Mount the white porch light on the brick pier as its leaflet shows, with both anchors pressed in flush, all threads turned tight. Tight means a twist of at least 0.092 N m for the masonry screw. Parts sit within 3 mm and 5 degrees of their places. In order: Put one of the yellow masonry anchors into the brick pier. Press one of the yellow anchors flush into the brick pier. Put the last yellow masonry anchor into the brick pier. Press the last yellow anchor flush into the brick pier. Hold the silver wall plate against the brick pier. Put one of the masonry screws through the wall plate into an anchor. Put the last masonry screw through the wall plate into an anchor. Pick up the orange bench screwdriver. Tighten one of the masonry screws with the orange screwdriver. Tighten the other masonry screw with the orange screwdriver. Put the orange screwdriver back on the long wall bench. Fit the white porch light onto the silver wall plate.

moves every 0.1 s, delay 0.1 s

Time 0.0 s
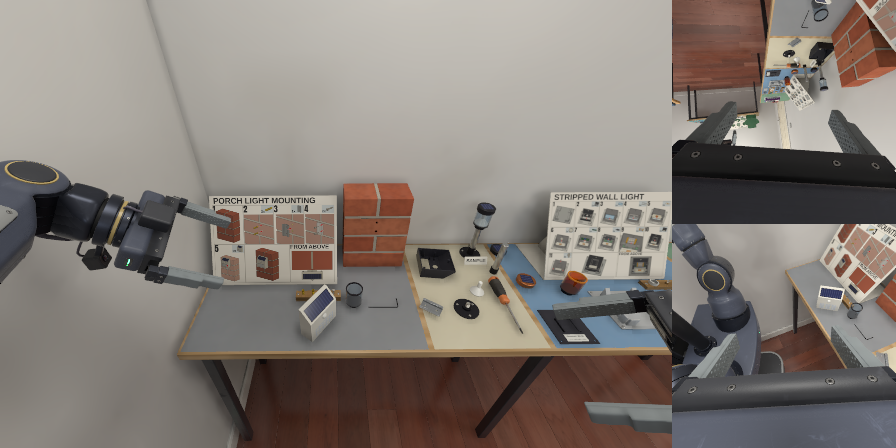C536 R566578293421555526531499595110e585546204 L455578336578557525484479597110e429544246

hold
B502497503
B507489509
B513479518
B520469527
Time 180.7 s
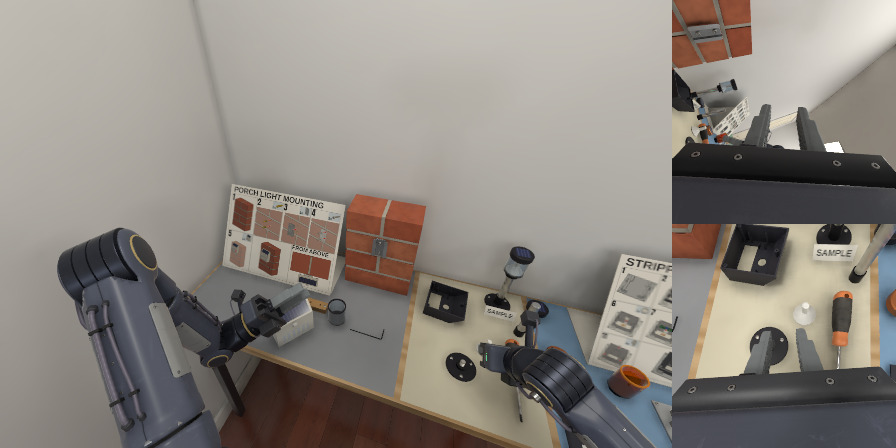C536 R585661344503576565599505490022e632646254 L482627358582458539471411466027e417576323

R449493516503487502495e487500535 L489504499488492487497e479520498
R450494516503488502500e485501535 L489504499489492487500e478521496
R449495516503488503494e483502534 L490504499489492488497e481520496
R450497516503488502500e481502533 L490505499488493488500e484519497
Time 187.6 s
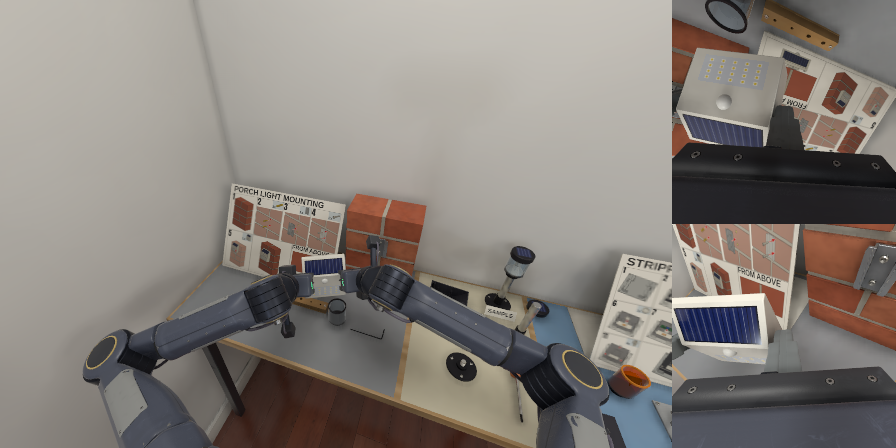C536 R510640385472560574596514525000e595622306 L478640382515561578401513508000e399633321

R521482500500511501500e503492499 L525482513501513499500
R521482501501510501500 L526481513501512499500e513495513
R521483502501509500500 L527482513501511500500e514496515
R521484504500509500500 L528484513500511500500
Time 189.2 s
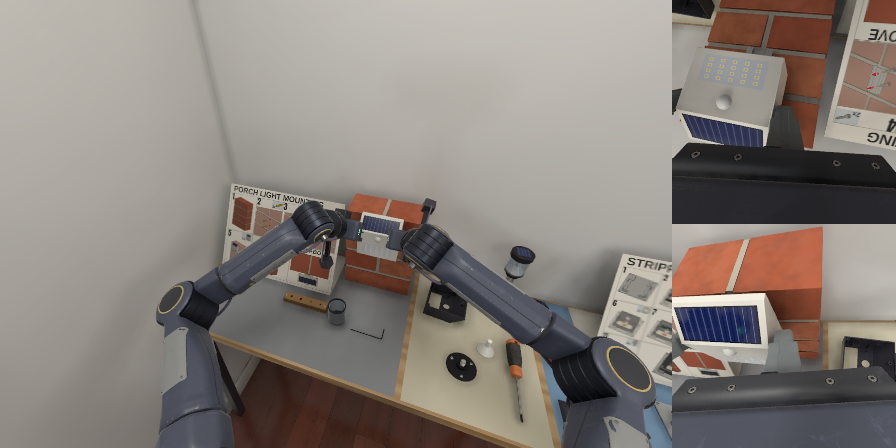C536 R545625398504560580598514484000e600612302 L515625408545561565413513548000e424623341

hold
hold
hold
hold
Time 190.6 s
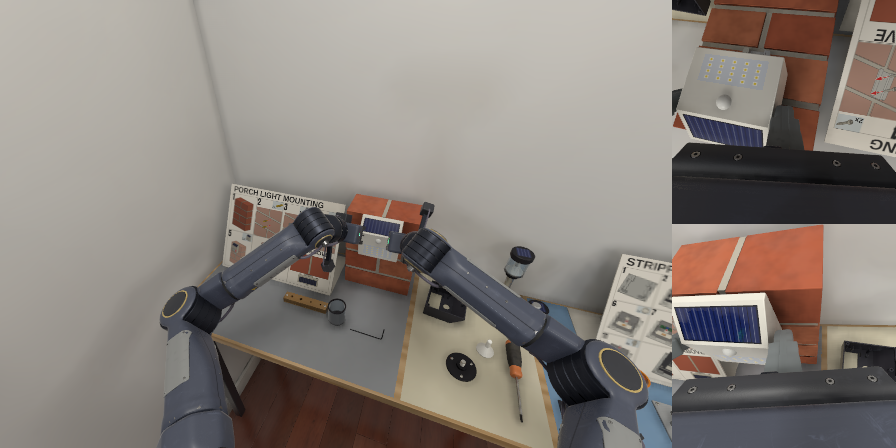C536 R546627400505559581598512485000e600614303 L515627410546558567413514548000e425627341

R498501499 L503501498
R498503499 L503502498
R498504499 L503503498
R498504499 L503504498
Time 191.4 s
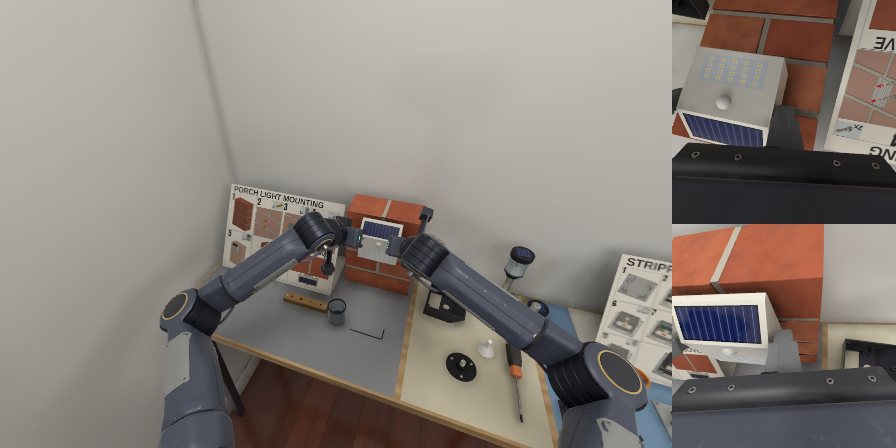C536 R546630399505559581598512485000e600615302 L515630410546558567413514548000e424628340

hold
R498499500 L503500498
R498504499 L503504498
R498509499 L503509498
R498512499 L503512498
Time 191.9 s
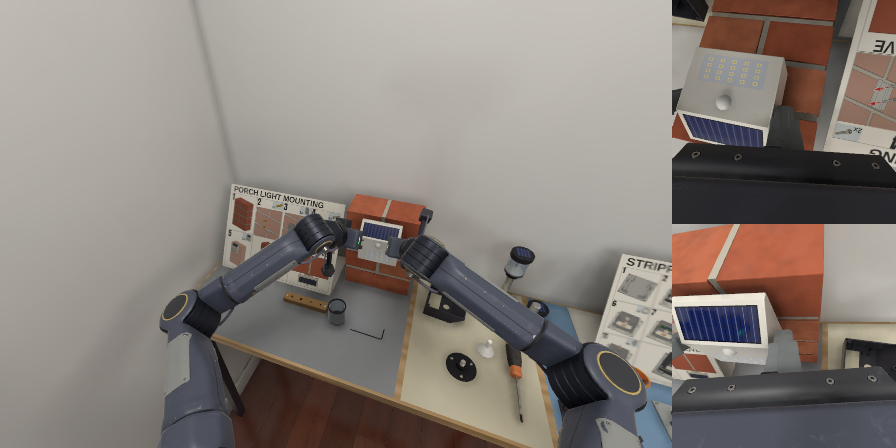C536 R546632399505559581598512485000e600617302 L515632410546558567413513548000e424630340

R498512499 L503512498
R498511499 L503510498
R498508500 L503508498
R498506500 L503507498e501509499
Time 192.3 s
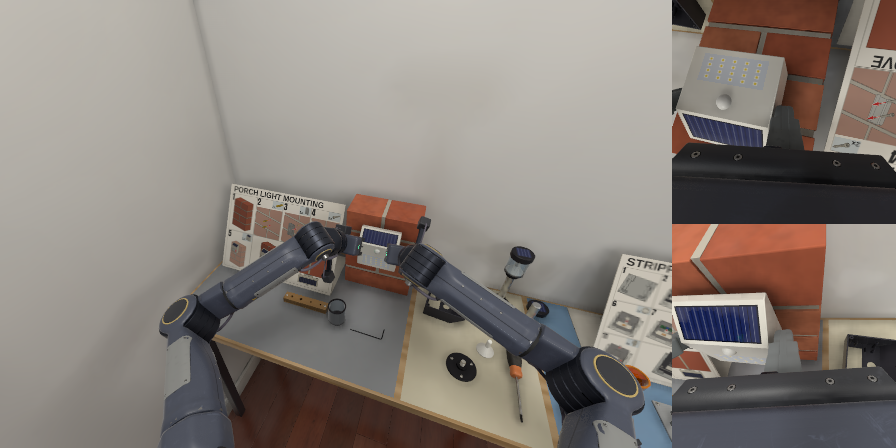C536 R546637400505558581598512485000e601619302 L515637410546558567413514548000e423632339

R498505499 L503506498e503508500
R498503499
hold
hold
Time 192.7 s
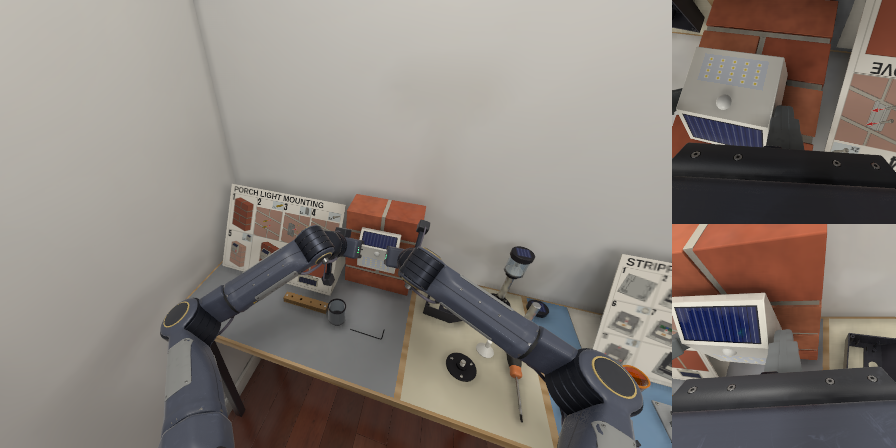C536 R546638400505558581598513485000e601620302 L515638410546558567413514548000e423634339

hold
R504500497 L498500500
R509498494 L492498500
R513491485 L482492496
R514485475e518498487 L474485489
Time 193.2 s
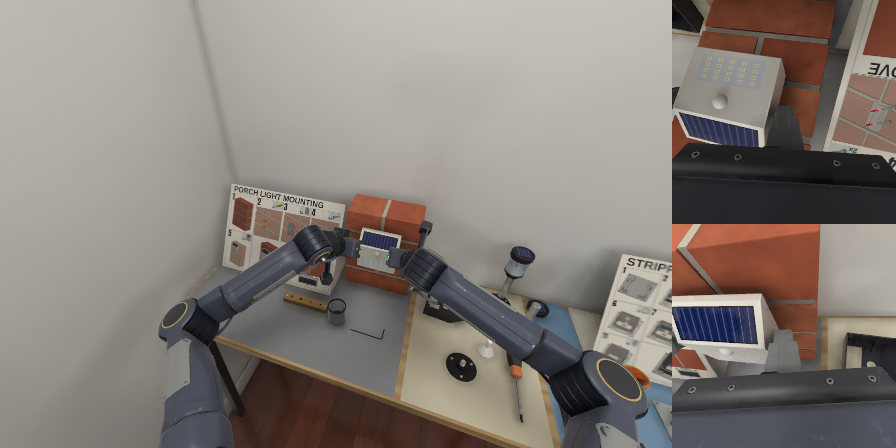C536 R548638398504558581598513486000e605619299 L513638410547558567414514549000e420633337

R514483468 L469483484e476497486
R514484466 L469483481
R511485462 L470485476
R505488460 L473488471
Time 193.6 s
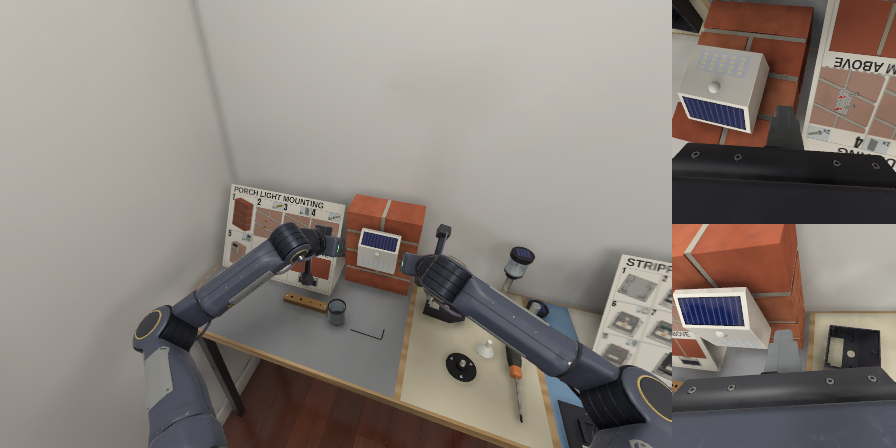C536 R554631384504558581598513486000e614617292 L500631404547558567414514549000e408632330

R502491456 L473491467e474500478
R500492455 L474493465e475504476
R499494454 L474493463e476502474
R499494458 L476493466e477501474
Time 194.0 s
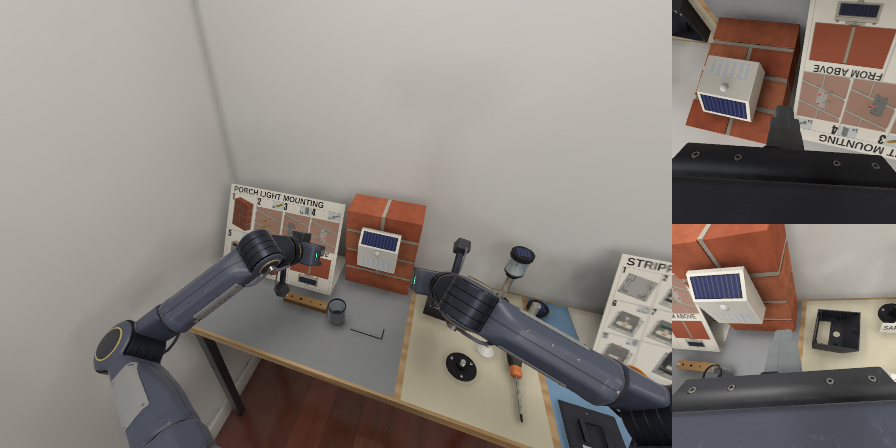C536 R554627366504558581598513486000e620614284 L488628389547557567414514549000e397632319

R500497474 L486496478e488501485
R500499491 L496499493
hold
hold
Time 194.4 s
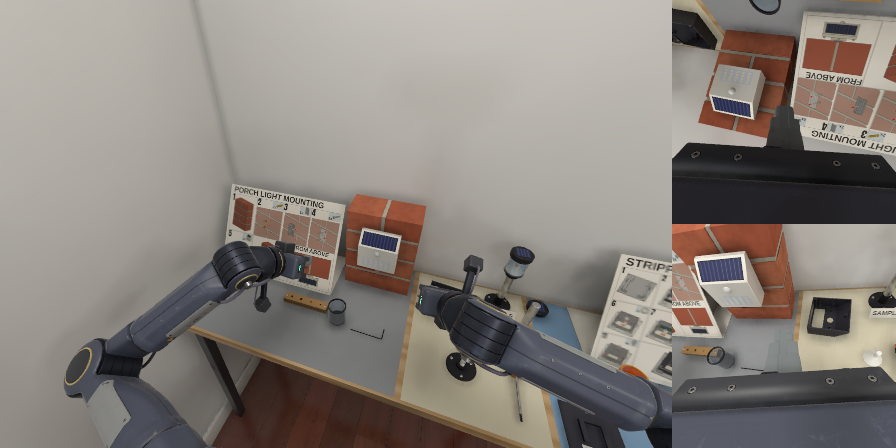C536 R554626357504558581598513486000e622613282 L483627382547558567414514549000e394632315

R500499499500500500540 L501498498500500500540
R500499499500500500540 L500498498500500500540
R500499499500500500540 L500499499500500500540
R500499499500500500540 L500500499500500500540
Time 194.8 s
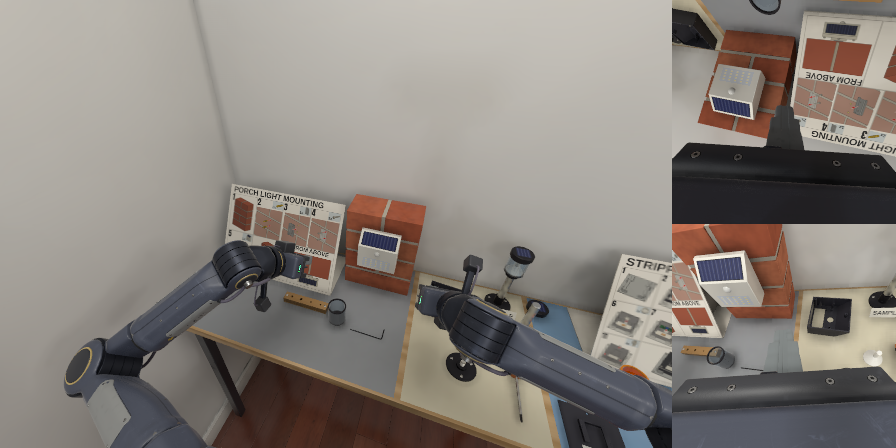C536 R554626357504558581598513486013e622613283 L482626382547558567414514549000e394632315

R501499499500500500540 L501499499500500500540
R501499498500500500535 L501499499500500500540
L500499499500500500534
hold
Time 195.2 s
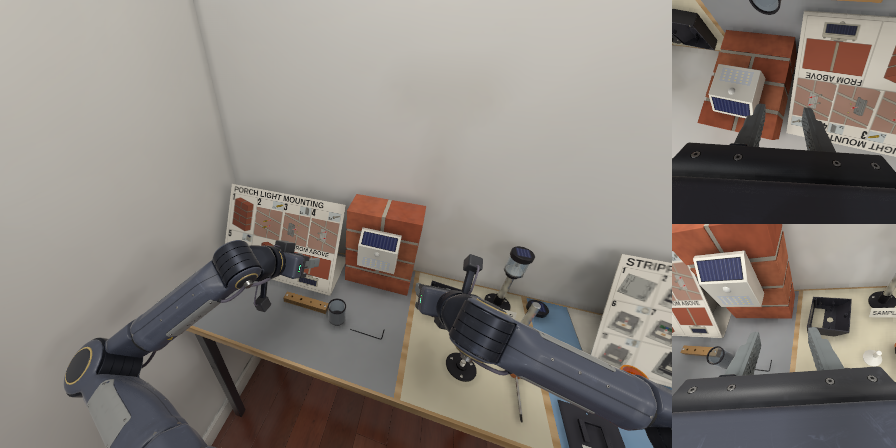C536 R554626357504558581598513486069e622613282 L483627382547558566414514549058e394632315

hold
hold
hold
hold
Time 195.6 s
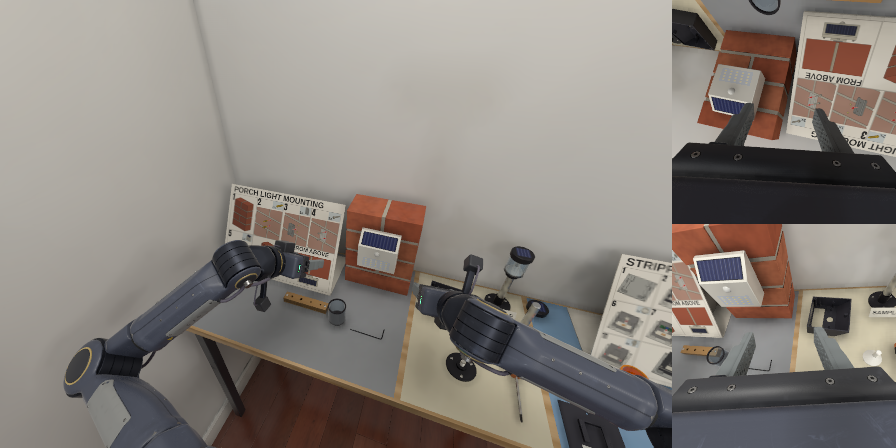C536 R554626357504558581598513486070e622613282 L483627382547558566414514549070e394632315

hold
hold
hold
hold
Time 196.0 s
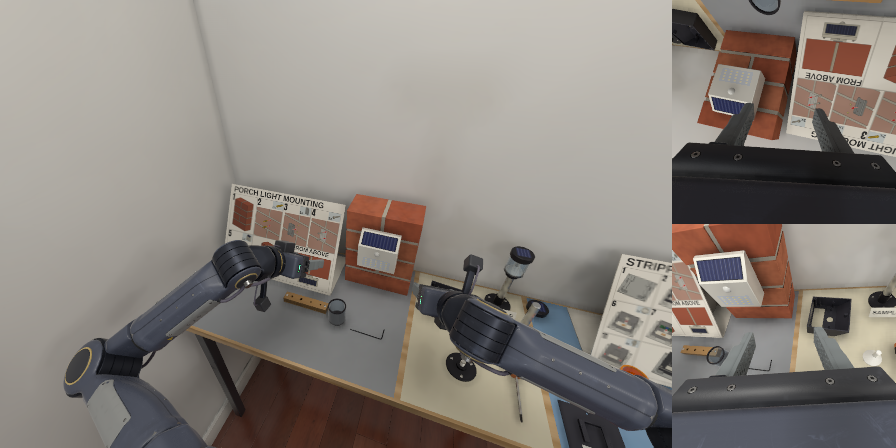C536 R554626357504558581598513486070e622613282 L483627382547558566414514549070e394632315

hold
hold
hold
hold
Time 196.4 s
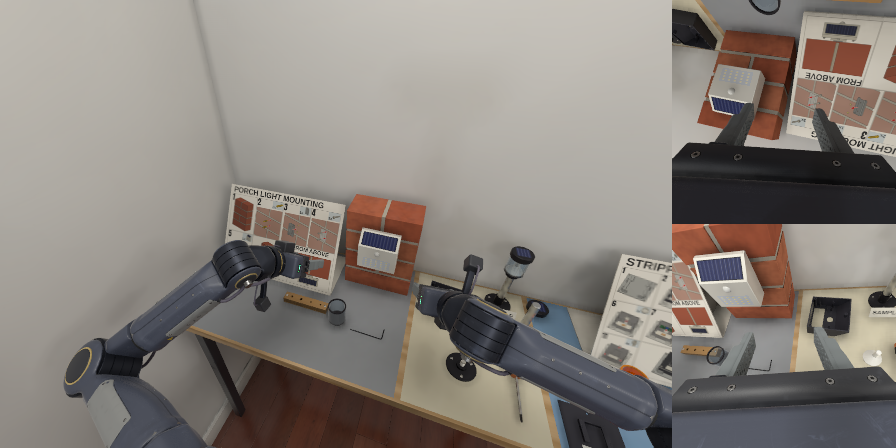C536 R554626357504558581598513486070e622613282 L483627382547558566414514549070e394632315

done
